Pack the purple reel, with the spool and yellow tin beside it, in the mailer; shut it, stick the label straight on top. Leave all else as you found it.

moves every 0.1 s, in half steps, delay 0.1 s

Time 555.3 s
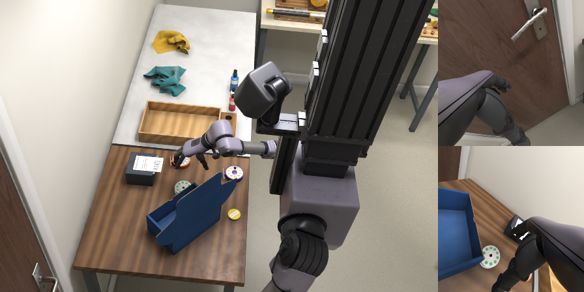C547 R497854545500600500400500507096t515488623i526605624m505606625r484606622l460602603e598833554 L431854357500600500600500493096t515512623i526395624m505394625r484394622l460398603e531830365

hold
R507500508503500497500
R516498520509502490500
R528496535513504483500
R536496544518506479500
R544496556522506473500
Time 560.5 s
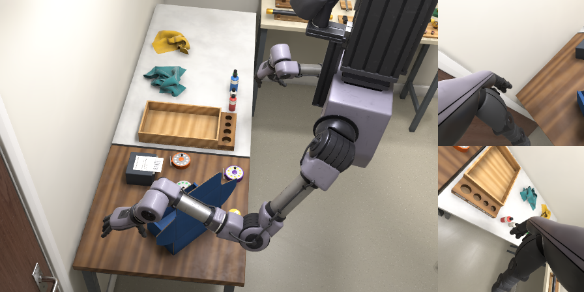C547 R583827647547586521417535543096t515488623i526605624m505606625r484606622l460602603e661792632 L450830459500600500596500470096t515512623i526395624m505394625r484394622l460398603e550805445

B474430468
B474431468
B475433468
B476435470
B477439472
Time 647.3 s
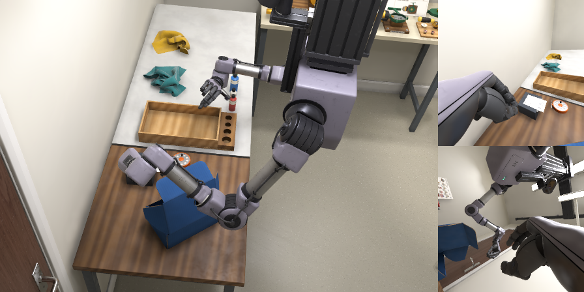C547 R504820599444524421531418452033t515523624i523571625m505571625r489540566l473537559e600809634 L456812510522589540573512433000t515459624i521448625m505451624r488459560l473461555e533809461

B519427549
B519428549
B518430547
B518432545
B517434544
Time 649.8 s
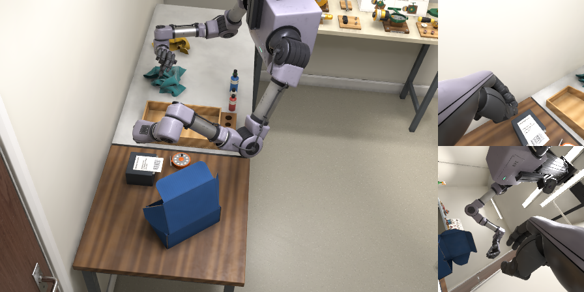C547 R462820647483524405549418470033t515523624i523571625m505571625r489540566l473537559e530809722 L457813545503589546596510475000t515459624i521448625m505451624r488459560l473461555e547809538

L498536488504462482500
L498542484502454478500
L498544482504450475500
L499546479504448475500
L501546474504446475500
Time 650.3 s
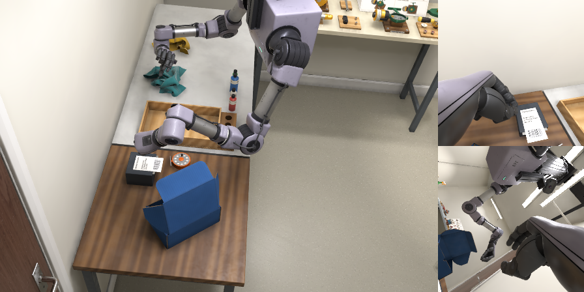C547 R462820647483524405549418470033t515523624i523571625m505571625r489540566l473537559e530809722 L456823542501587550599491513000t515459624i521448625m505451624r488459560l473461555e549813545

L502546470502446476500
L502546470502446476500
L503546469500444477500
L505546468499444475500
L505546468497446475500
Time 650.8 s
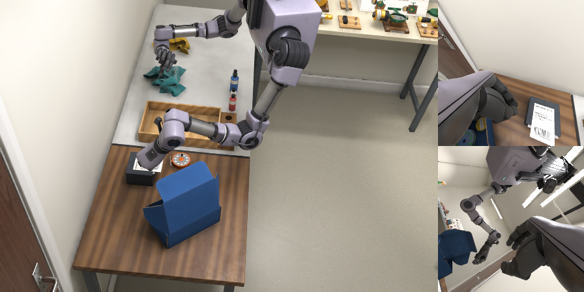C547 R462820647483524405549418470033t515523624i523571625m505571625r489540566l473537559e530809722 L457835534495586551577471557000t515459624i521448625m505451624r488459560l473461555e549815553

L505544466496446478500
L507542466494446477500
L508544465493444475500
L508542465491444476500
L508540465489446476500
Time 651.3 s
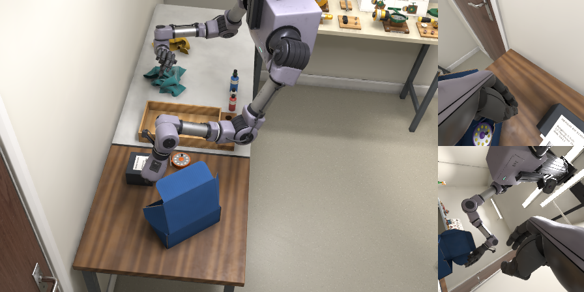C547 R462820647482524405549418470033t515523624i523571625m505571625r489540566l473537559e530809722 L458847525490589544533461586000t515459624i521448625m505451624r488459560l473461555e544815559

L510538464487446477500
L512536464485446476500
L516534462485446476500
L515530460483448478500
L517526460484450480500
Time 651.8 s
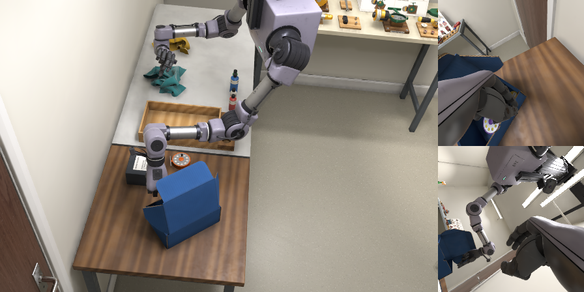C547 R462820647482524405549418470033t515523624i523571625m505571625r489540566l473537559e530809722 L462856514491596528480471594000t515459624i521448625m505451624r488459560l473461555e536811560

L520524461487454481500
L520520463491462486500
L519516470494470489500
L513510483496482495500
hold
